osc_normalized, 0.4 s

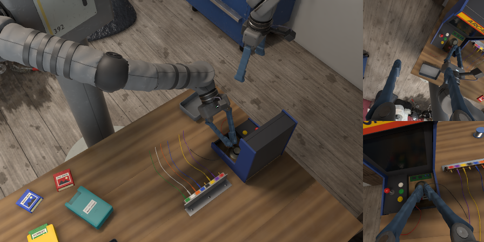R 621 157 53, 70 -14 -70, -21 -98 -1, 2. L 546 323 248, 0 0 -100, 12 -99 0, 124. Camera 897 -408 1069, -37 42 -83, 75 66 0

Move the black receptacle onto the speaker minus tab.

[0.000, 0.000, -0.015, 0.000, 0.000, 0.000, 1.00, 0.000, 0.000, 0.000, 0.000, 0.000, 0.000, -1.00]
